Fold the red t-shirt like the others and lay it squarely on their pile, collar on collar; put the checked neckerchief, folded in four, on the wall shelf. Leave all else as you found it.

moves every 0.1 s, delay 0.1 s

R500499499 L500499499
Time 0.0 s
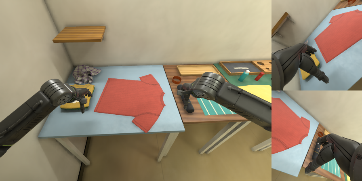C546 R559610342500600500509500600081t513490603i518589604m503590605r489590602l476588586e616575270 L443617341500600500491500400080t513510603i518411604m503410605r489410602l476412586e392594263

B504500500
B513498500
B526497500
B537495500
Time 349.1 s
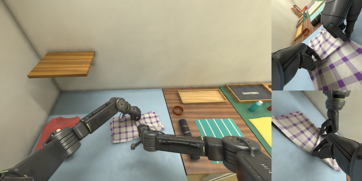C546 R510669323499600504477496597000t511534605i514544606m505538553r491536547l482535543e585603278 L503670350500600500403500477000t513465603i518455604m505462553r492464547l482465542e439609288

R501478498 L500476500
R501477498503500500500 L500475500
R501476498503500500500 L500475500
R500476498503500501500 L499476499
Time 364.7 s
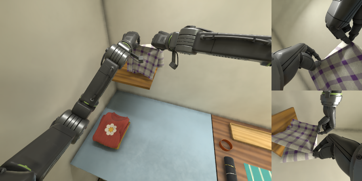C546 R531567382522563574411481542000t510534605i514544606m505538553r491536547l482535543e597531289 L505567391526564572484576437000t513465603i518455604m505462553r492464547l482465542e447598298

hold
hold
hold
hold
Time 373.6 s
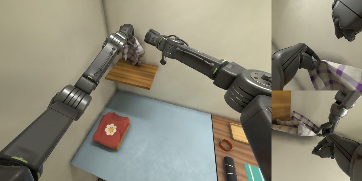C546 R524569411516529594406475524000t508542603i517536603m505537557r491534551l482534547e578556301 L498568421520564574483577438000t509464602i515455604m505462553r492464547l482465542e452578309

hold
hold
R502498491498502506500 L499498496500498500500t505487494i501515493
R504495484496504511500i501502501 L498496494499497500500t505489496i501512495
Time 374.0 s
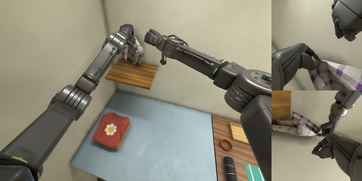C546 R524569411516529594406475524000t508542602i517536603m505537557r491534551l482534547e578556301 L497568421520564574483577438000t509464602i515455604m505462553r492464547l482465542e452578309

R506493479495506516500 L497495492498496501500t504492497i499509496
R507491477495507518500e518513492 L497493490498496501500t503493498i497507497
R508492477494507518500e516515492 L496493489497495501500t504494498i499507497
R507492478494507518500e514515492 L495492489497494500500t505495499i500506498
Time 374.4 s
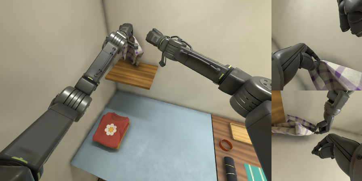C546 R526567405516537591413462531000t508542602i518536603m505537557r491534551l482534547e583560298 L497567419517566573485575436000t508465603i514455604m505462553r492464547l482465542e451579308

R506492479494507518500e512515492 L494491489497494500500t505495499
R506493480494507518500 L494491488497493500500i501505498
R505493481495507519500 L494490488497493501500
R505494482495506518500 L494490487497493501500
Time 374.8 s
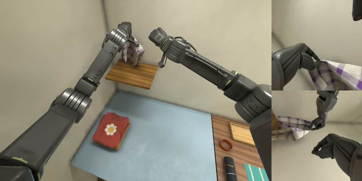C546 R528565399515547587425448541000t508542602i518536603m505537557r491534551l482534547e588565296 L495565416512568572490573432000t509466603i514455604m505462553r492464547l482465542e451580308

R504495484495506518500 L494490487497493501500t504495499l500500501
R503495486494507518500 L494490487497493500500
R502496488494507519500 L494491488497493500500m500501501
R501498490494507519500 L494491488497493500500r500500501
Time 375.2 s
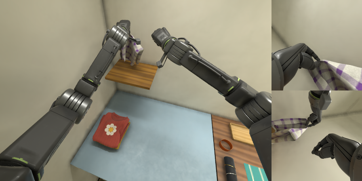C546 R529564394510555583440437549000t508542602i518536603m505537557r491534551l482534547e590570294 L493562412506571570495571429000t509466603i514454604m505462553r492464547l481465543e451581308

R500498491494507518500 L495492489497494501500e500494503
R500499492494507518500 L495492490497494501500e497492503
R499499493494507518500 L496493491497495501500e495491503
R499498493495507518500 L496494492498496500500e495492503
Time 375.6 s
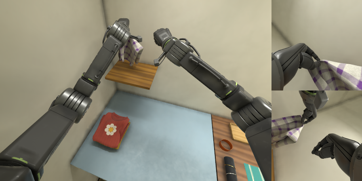C546 R529564392504562578458430558000t508542602i518536603m505537557r491534551l482534547e589574293 L491560409501573568499568427000t509466604i514454604m505463554r492464548l481465543e451580308

R500499493495507518500 L497495494
R500499493495507518500 L498497496499498500500
R500499493494506518500
R500499494494506518500i500502501
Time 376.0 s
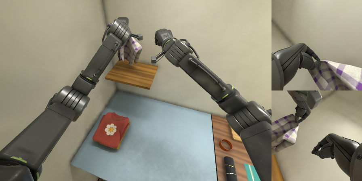C546 R529564390497567574477427564000t508542602i518536603m505537557r491534551l482534547e587578293 L490559408499574567502567426000t509466604i514454604m505463554r492464548l481465543e450579309

R500499494494507518500
R500499494494507518500
R499499494494507519500
R500499495494507519500
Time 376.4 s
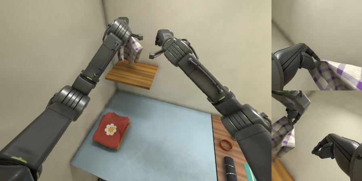C546 R528564388488570570496429570000t508541602i518536603m505537557r491534551l482534547e584582292 L490559408498575567502567426000t509466604i514454604m505463554r492464548l481465543e450578309

R500499495494507518500e491506501
R500500495494507518500e491506501
R500500495494507518500e491506500
R500500496495507518500
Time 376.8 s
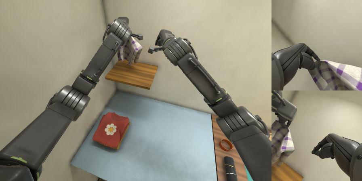C546 R528564387480572567514434574000t508541602i518536603m505537557r491534551l482534547e581584292 L490559408498574567502567426000t509466604i514454604m505463554r492464548l481465543e450578309

R500500496495507518500
R500501496494507518500
R500500496494506518500
R500500496494506518500
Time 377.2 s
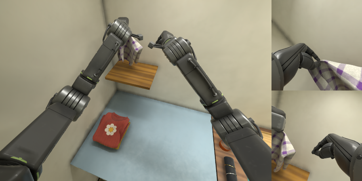C546 R528565386469570564534445577000t508541602i518536603m505537557r491534551l482534547e578587292 L490559408498574567502567426000t509466604i514454604m505463554r492464548l481465543e450578309

R501501497494507518500
R501501497494507519500i501502501
R501502498494507518500e495501501
R501501498495506517500t501496502i500505502e500497502
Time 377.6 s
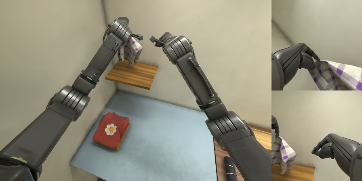C546 R528565385459567562549459577000t508541602i518537604m505537557r491534551l482534547e574589292 L490559408498574567502567426000t509466604i514454604m505463554r492464548l481465543e450578309

R501501498496505512500t501495502i500506502m500500502r500500501l500500501
R500500498498503507500m500500503r500500502l500499502
Ri500503501m500500504r500499503l500499503
hold
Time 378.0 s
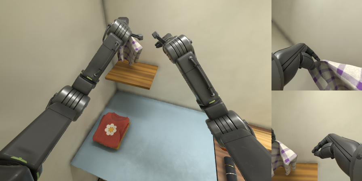C546 R528565385454564561558469576000t508539603i518540605m505537559r492534553l482533548e574589292 L490559408498574567502567426000t509466604i514454604m505463554r492464548l481465543e450578309

Rm500500502r500500502
R500499499t502499500i500501500r500500501
Rt501500501
Rt500493502i500508502m500500505r500500502
Rt501479504i501524504m499503521r500498513l501497506
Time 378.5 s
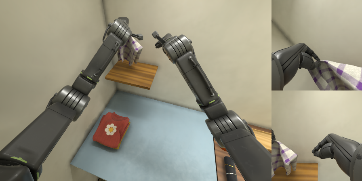C546 R528565385454564561558470576000t508537604i517539604m505537562r492534555l482533550e574589292 L490559408498574567502567426000t509466604i514454604m505463554r492464548l481465543e450578309

R500499498t499469502i502542502m498529540r498514538l500503527
Rt503465499i502540499m499550537r497543545l497527540
Rt503469496m499548522r498555533l492551532
Ri500513497r500539512l494552511
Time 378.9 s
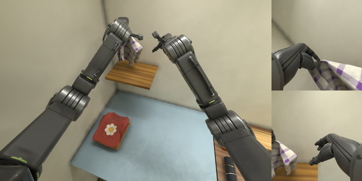C546 R528565385454564561558470576056t509505606i519578607m504570605r489556599l480543585e574589292 L490559408498574567502567426000t509466604i514454604m505463554r492464548l481465543e450578309

Rt502489497i499508497m500512499r501517500l498530497
Rt501496499m500504499r500509498l500512495
Rl500505497
hold
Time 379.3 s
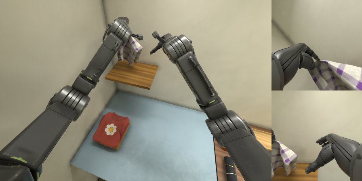C546 R528565385454564561558470576081t511490603i518585606m503589605r490587603l476585587e574589292 L490559408498574567502567426000t509466604i514454604m505463554r492464548l481465543e450578309

Rt501500500i499504499
hold
hold
hold
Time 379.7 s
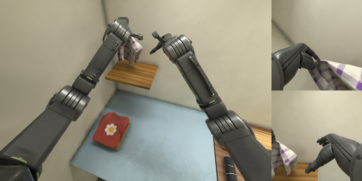C546 R528565385454564561558470576081t512490603i518588604m503589605r489590602l477585587e574589292 L490559408498574567502567426000t509466604i514454604m505463554r492464548l481465543e450578309

hold
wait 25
R498501498502500502500t500509501i500494501m500496500r500496500l500497502
R496504497504500503500t500510501i500493501m500490500r500490500l500496502
R494507496507500505500i500493501m500489500r500489500l500496502
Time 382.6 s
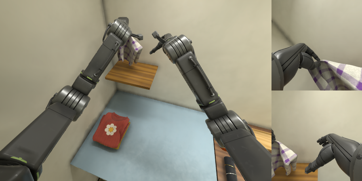C546 R528565385454564561558469576081t513491604i517588605m503589605r489589602l476586587e574589292 L490559408498574567502567426000t509466604i514454604m505463554r492464548l481465543e450578309

R493509496508499506500t500505500i500495500m500495500r500495500l500496502
R492510497509499506500t500503500i500499500r500497500l500497501e499516490
R491511497510499507500t500508500i500496500m500499500e498517489
R490511498511499508500t500501500i500498500m500498500e496518489
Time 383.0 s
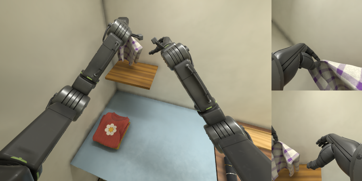C546 R526568385450556566559467573067t513501604i517580605m503580605r489580602l477580590e574594289 L490559408498574567502567426000t509466604i514454604m505463554r492464548l481465543e450578309

R489511499512499508500t500499500e497516489
R489511500513499509500e497514490
R488511501513500509500e494514490
R488511502513500509500
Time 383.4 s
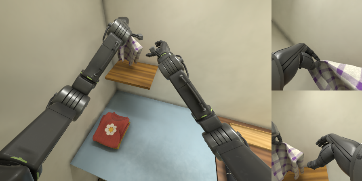C546 R522571385445543572562463569063t513502604i517578605m503578605r489578602l477579590e573599286 L490559408498574567502567426000t509466604i514454604m505463554r492464548l481465543e450578309

R487511503514499510500
R487509503514499510500
R486508504514499510500
R486507504513500509500
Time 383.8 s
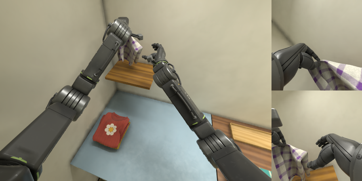C546 R518574387441526576566460564064t513501604i517578605m503578605r489578602l477579590e568605282 L490559408498574567502567426000t509466604i514454604m505463554r492464548l481465543e450578309

R486506505511500508500
R486505506508500505500e471504498
R486504508e480497504
R487503510e486492508
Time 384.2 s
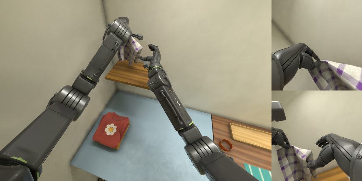C546 R514575389439511578569458559064t513501604i517578605m503578605r489578602l477579590e558609279 L490559408498574567502567426000t509466604i514454604m505463554r492464548l481465543e450578309

R488501511e489489511
R490500512e491487512
R490500513e491486513
R491499513e492486513
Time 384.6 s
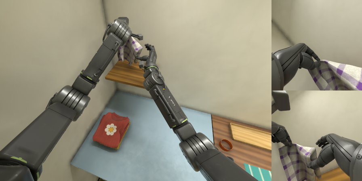C546 R510577393439509579569458559064t513501604i517578605m503578605r489578602l477579590e554606282 L490559408498574567502567426000t509466604i514454604m505463554r492464548l481465543e450578309

R491499512e493485513
R492499511e494486512
R493499509e495486511
R496499506 L500499498
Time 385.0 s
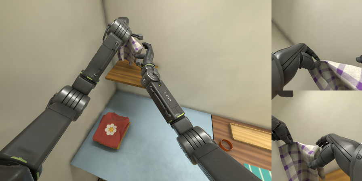C546 R507577397439509579569458558064t513501604i517578605m503578605r489578602l477579590e552602285 L490559408498574567502567426000t509466604i514454604m505463554r492464548l481465543e450578309

hold
hold
hold
hold
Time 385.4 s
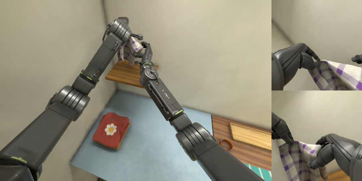C546 R506577399439509579569458559064t513501604i517578605m503578605r489578602l477579590e551600287 L490559408498574567502567426000t509466604i514454604m505463554r492464548l481465543e450578309

hold
hold
R502499498
hold
hold
R501498498
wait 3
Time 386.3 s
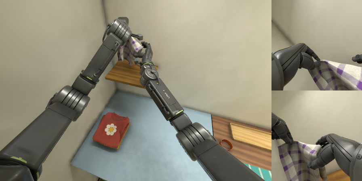C546 R506577399439509579569458559064t513501604i517578605m503578605r489578602l477579590e552600287 L490559408498574567502567426000t509466604i514454604m505463554r492464548l481465543e450578309

Rt500506500i500495500m500495500r500495500l500490502
hold
R501500498t500506500m500495500r500495500l500491501e503496503
Rt500505500i500495500m500495500r500495500l500495500
Rt500505500i500495500m500495500r500495500l500496500
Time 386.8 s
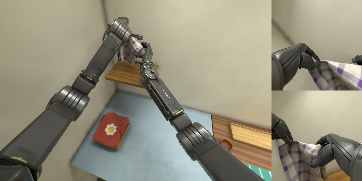C546 R506577399439509579569458559054t513507604i517573605m504573605r489574602l477569592e552600287 L490559408498574567502567426000t509466604i514454604m505463554r492464548l481465543e450578309

Rt500505500m500495500r500495500l500495500
Rt500505500i500495500m500495500r500495500l500495500
Rt500504500i500495500m500495500r500495500l500495500
Rt500504500i500495500m500495500r500495500l500495500
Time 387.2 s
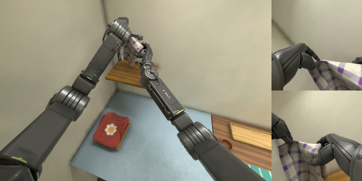C546 R506577399439509579569458559043t513512604i517568605m504568605r489568602l477563592e553600288 L490559408498574567502567426000t510466604i514454604m505463554r492464548l481465543e450578309

Rt500504500i500495500m500495500r500495500l500495500
Rt500504500i500495500m500495500r500495500l500495500
Rt500504500i500495500m500495500r500495500l500495500
Rt500504500i500495500m500495500r500495500l500495500
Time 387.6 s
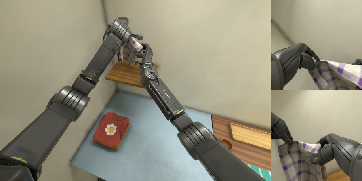C546 R506577399439509579569458559032t513517604i517562605m504561605r490562602l476557592e553600288 L490559408498574567502567426000t510466604i514454604m505463554r492464548l481465543e450578309

Rt500504500i501495500m500495500r500495500l500495500
Rt500504500i501495500m500495500r500495500l500495500
Rt500504500i500495500m500495500r500495500l501495500
Rt500504500i500494500m500495500r500495500l501494500
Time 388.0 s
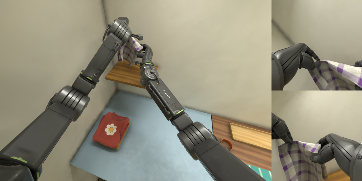C546 R506577399439509579569458559022t513521604i518556605m504555605r490556602l476551592e553600288 L490559408498574567502567426000t510466604i514454604m505463554r492464548l481465543e450578309

Rt500504500i500494500m500495500r500495500l500495500
Rt500504500i500494500m500495500r500495500l500495500
Rt500505500i500494500m500495500r500495500l500495500
Rt500505500i500494500m500495500r500495500l500495500
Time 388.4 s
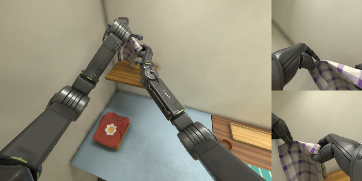C546 R506577399439509579569458559011t513525604i518549606m504549605r489550602l477545592e553600288 L490559408498574567502567426000t510466604i514454604m505463554r492464548l481465543e450578309

Rt500505500i500494499m500495500r500495500 Li500505499
Rt500505500i500493499m500495500r500495500
Rt500505500i500494498m500495500r500495500
Rt500507500m500494500r500495500 Lt504494498i501506498
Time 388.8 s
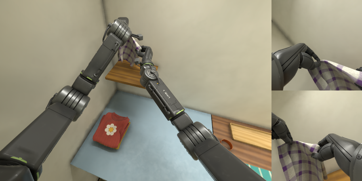C546 R506577399439509579569458559002t513529605i518543606m504544606r489544602l476540592e553600288 L490559408498574567502567426000t509466604i514455605m505463554r492464548l481465543e450578309

Rt500505499i499498500m500498499r500496500
Rt501512497i499495499m500496498 Lt504493498
Rt501518494i498491497m500494497
Rt502521492i498489495m500493497
